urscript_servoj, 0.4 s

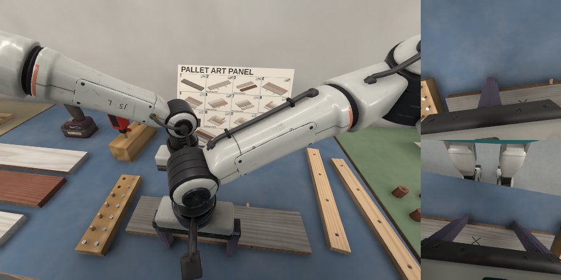R joints 106 5 -108 115 99 -68 112, 295 26 13, 0 0 -100, 11 99 0, 128. L joints 117 13 -129 99 -64 57 63, 435 60 15, 0 0 -100, -10 -99 0, 0. Torso joints 254. Base. Head 0 40. Camera 155 0 453, 77 0 -64, 0 -100 0
servoj([1.8566, 0.0914, -1.8908, 2.0010, 1.7216, -1.1882, 1.9468]) # right
rq_move(1) # right
servoj([2.0482, 0.2247, -2.2431, 1.7320, -1.1229, 0.9995, 1.1083]) # left
rq_move(255) # left
set_torso([0.254])
set_base([0.000, 0.000, 0.0000])
set_head([-0.0010, 0.6986])

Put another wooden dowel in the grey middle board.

servoj([1.8685, 0.0903, -1.9100, 1.9799, 1.6825, -1.1942, 1.9990]) # right
rq_move(0) # right
servoj([2.0491, 0.2326, -2.2377, 1.7765, -1.0970, 1.0138, 1.1140]) # left
set_head([-0.0023, 0.6987])
